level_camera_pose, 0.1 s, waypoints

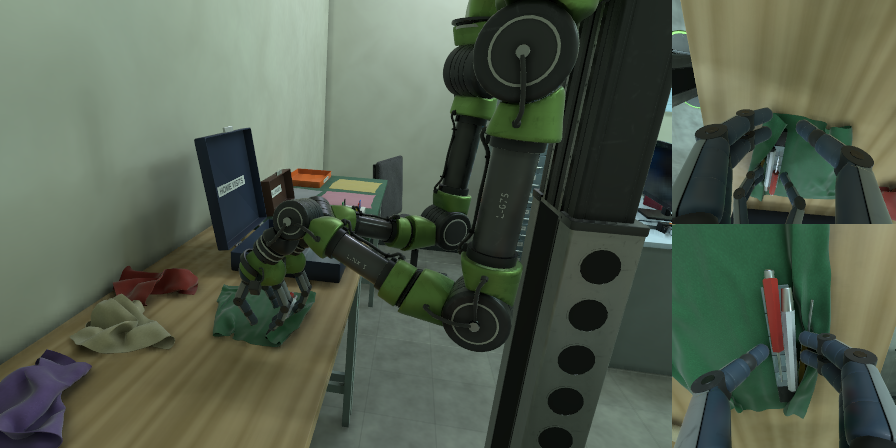R -98 502 905, 0 100 0, 99 0 -17, 33, tips 0 -25 146, 12 25 147, -12 25 146. L -126 456 751, 1 100 5, -99 0 11, 25, tips 0 22 145, 12 -21 146, -12 -21 146. Base. Camera 1356, 1 31 95, 100 -5 0
R476626476500600500599500483033t500500500i500500500m500500500 L469614438501600505401500511025t500500500i500500500m500500500 B500500500

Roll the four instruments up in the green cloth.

R476623477500600500598500482032m500499500 L469616440500600505400500510026t500501500m500499500
